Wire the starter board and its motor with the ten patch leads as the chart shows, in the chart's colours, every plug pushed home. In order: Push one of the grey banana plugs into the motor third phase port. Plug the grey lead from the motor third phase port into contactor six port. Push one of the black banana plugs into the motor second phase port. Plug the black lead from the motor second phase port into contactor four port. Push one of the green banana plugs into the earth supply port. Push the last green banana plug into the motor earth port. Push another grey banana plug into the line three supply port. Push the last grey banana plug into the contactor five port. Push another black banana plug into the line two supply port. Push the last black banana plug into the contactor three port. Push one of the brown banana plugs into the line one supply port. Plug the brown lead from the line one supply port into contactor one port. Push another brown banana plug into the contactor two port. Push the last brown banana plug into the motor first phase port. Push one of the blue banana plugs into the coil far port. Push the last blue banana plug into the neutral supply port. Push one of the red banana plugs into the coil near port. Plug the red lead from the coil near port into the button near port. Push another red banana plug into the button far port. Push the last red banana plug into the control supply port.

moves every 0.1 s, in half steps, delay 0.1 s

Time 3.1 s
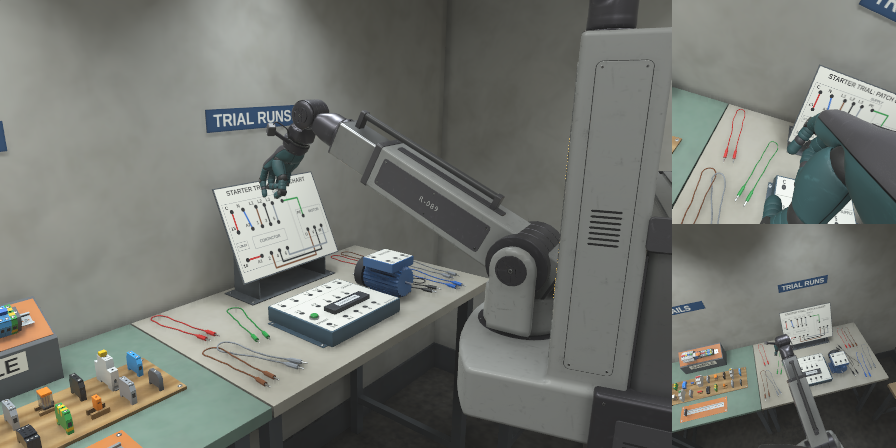C515 R462571574481595475451513586028t516515608i516580608m506536587r491532579l482532571e506533552

R598482552469562507500t501511498i501491499
R598482552469562507500t501511499i501491499
R599484549469562507500i501495499
R599484549469562507500t500505500i501495500
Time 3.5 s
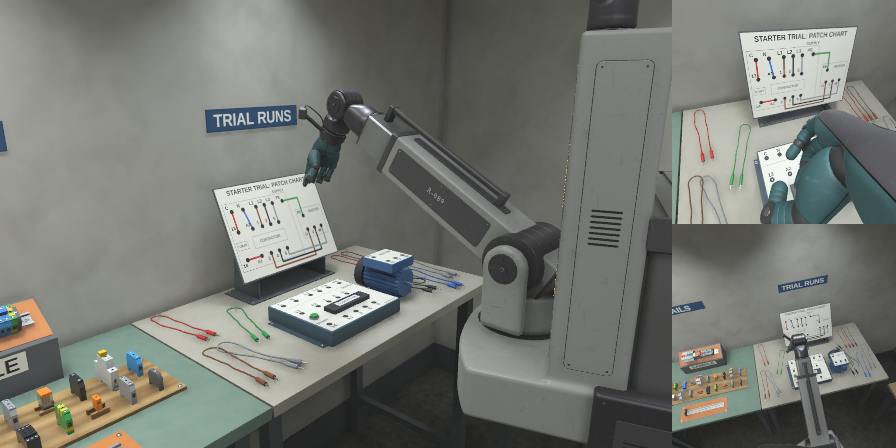C515 R483567585461586468493532594009t517528604i517568605m507536587r491532579l482532571e523530559

R599484549469562507500t500497500i501498499
R599482549469562507500t501503497i502489495m500499497r500499497l501500498
R599482549469562507500t500497500i500498500m499500500r500500499l501500500
R599480549474554506500t500501500m500500501
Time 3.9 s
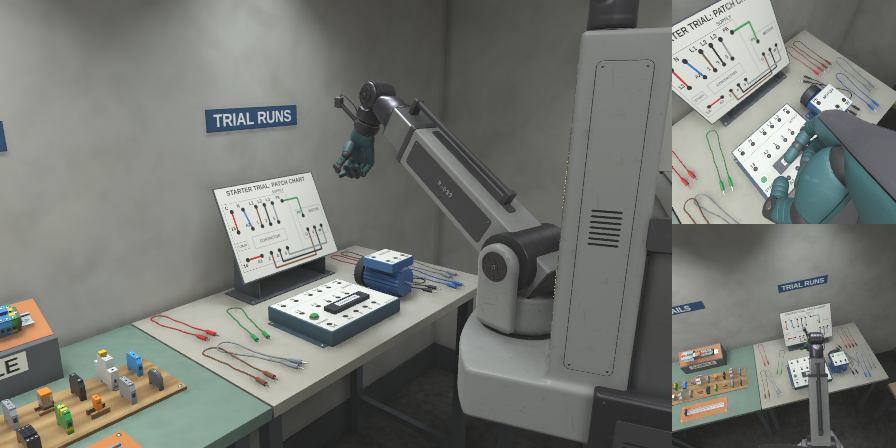C515 R502563594443577471526551582004t517531604i519564605m507536587r491532579l482532571e539526567

R596478549483536504500l500500501
R580480541491518502500t500502501
R543490524497508500500t500501500
hold
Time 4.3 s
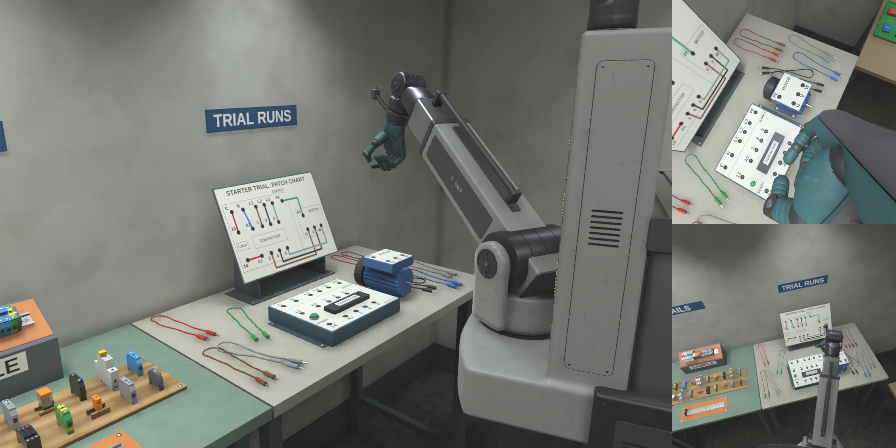C515 R524558605431569480547565560002t518532604i518562605m507536587r491532578l482532570e555521576

hold
hold
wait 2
R497500503
R495500504
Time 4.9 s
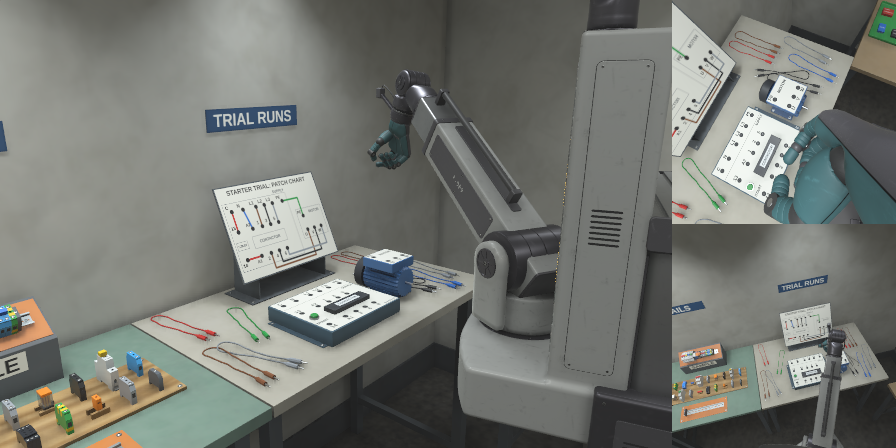C515 R526558605431570481548565559001t518533604i518562605m507536587r491532578l482532570e556521577

hold
hold
hold
B499499500
B495495500
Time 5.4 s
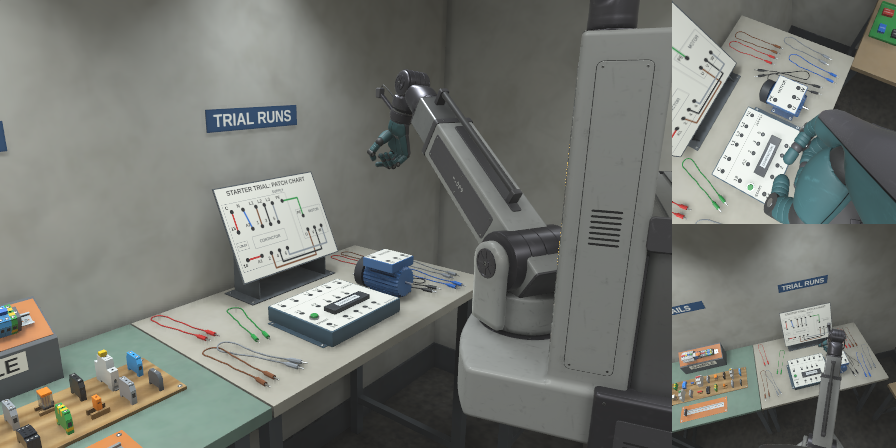C515 R526558606431570481548565559001t518533604i518562605m507536587r491532578l482532570e555521577

B490488500
B484481500
B478474499
B472468499
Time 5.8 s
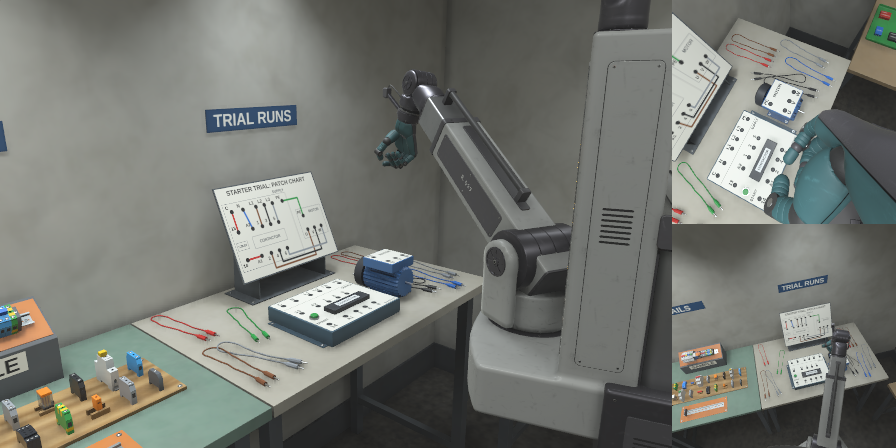C515 R532558609431570481549564559001t518533604i518562605m507536587r491532578l482532570e561521580

B468464500
R501500502 B466461500
B464458499
B463457499
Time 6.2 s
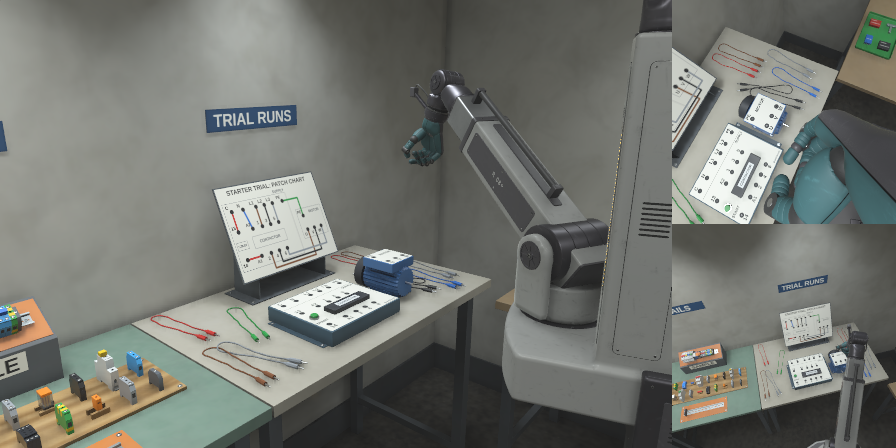C515 R552558618431570481549564559001t518533604i518562605m507536587r491532578l482532570e579521588

B463458500
B465460500
B468463499
B471466499
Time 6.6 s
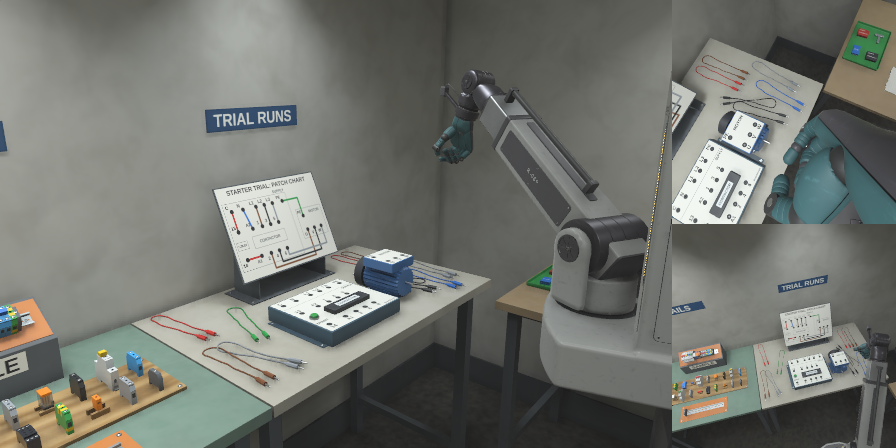C515 R575558627431570481549565559001t518533604i518562605m507536587r491532578l482532570e602521597

B475471500
B480478500
B486485500
B493492500
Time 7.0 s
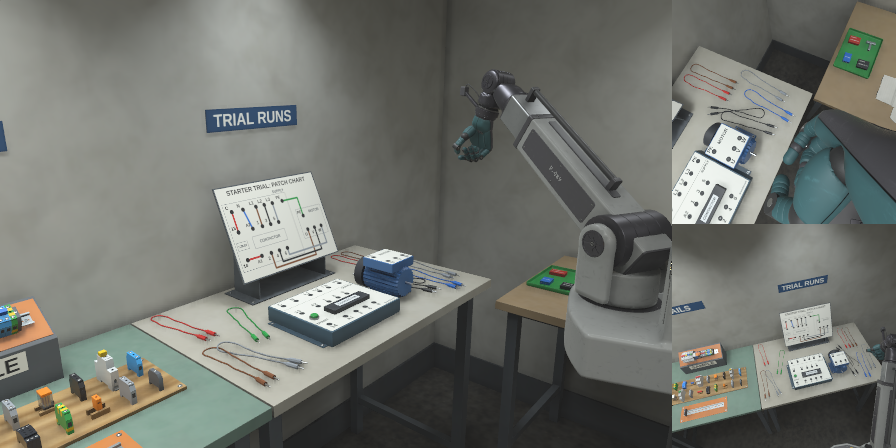C515 R589558634431569481549565559001t518533604i518562605m507536587r491532578l482532570e617521604

hold
hold
hold
hold
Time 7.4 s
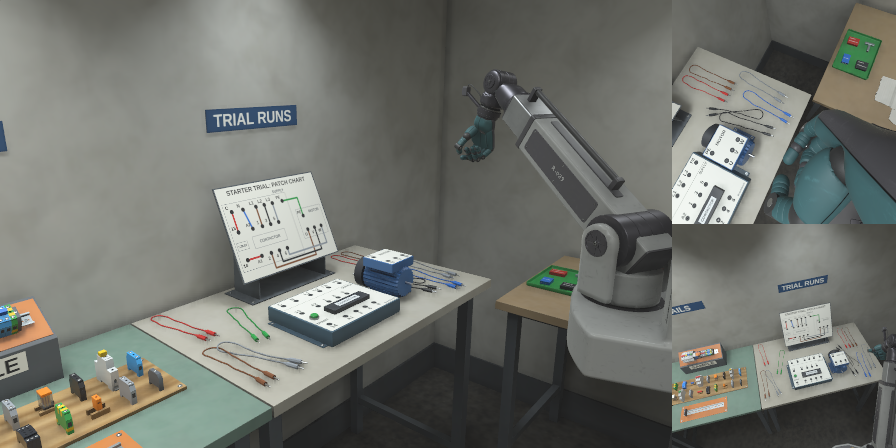C515 R589558634431570481549565559001t518533604i518562605m507536587r491532578l482532570e619521605

hold
hold
hold
R492500499
R489500499
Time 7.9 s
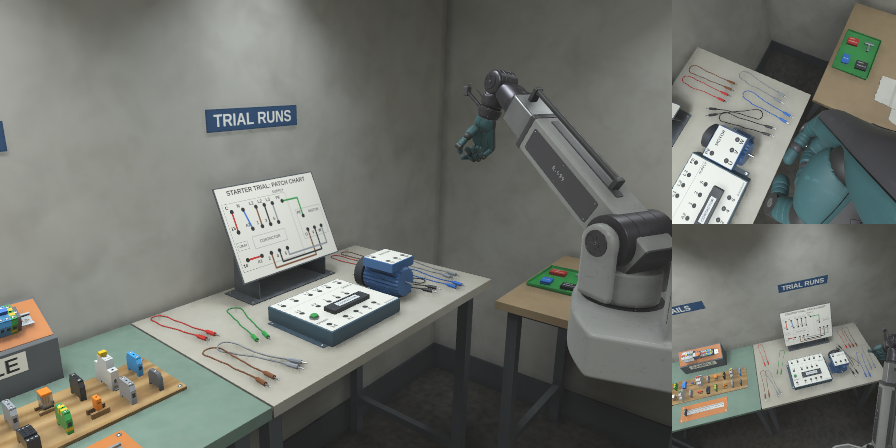C515 R590558634431570481549565559001t518533604i518562605m507536587r491532578l482532570e619521605

R492500499
hold
hold
B501499500
B506492500
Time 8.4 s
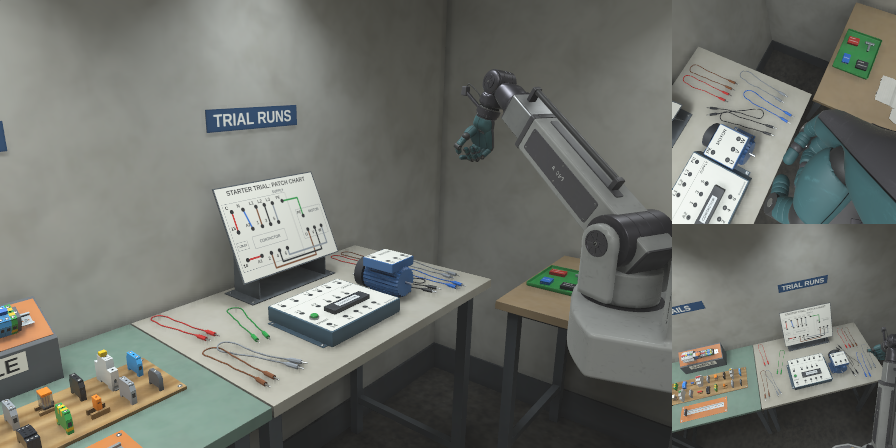C515 R589558634431570481549565559001t518533604i518562605m507536587r491532578l482532570e619521605

B516481500
B525470500
B530464500
B529464500
